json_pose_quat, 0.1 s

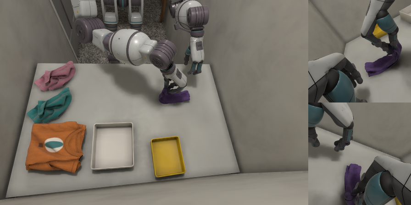R 626 190 105, -7 -17 -98, 40 90 -18, 0, tips 19 44 154, 31 62 155, 6 62 154. L 510 320 113, 0 0 -100, -98 -21 0, 42, tips 21 -27 153, 30 -89 155, 6 -89 155. Base. Camera 1018 -44 822, -40 18 -90, 15 98 13
{"right": {"position": [0.626, 0.190, 0.105], "rotation": [0.017, -0.209, -0.974, 0.089], "gripper": 0.000, "thumb": [0.019, 0.044, 0.154], "index": [0.031, 0.062, 0.155], "middle": [0.006, 0.062, 0.154]}, "left": {"position": [0.510, 0.320, 0.113], "rotation": [0.000, 0.777, -0.630, -0.001], "gripper": 0.042, "thumb": [0.021, -0.027, 0.153], "index": [0.030, -0.089, 0.155], "middle": [0.006, -0.089, 0.155]}, "base": [0.000, 0.000, 0.000]}

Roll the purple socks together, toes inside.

{"right": {"position": [0.624, 0.185, 0.106], "rotation": [0.017, -0.211, -0.973, 0.089], "thumb": [0.024, 0.074, 0.142], "index": [0.029, 0.043, 0.146], "middle": [0.007, 0.054, 0.150]}}
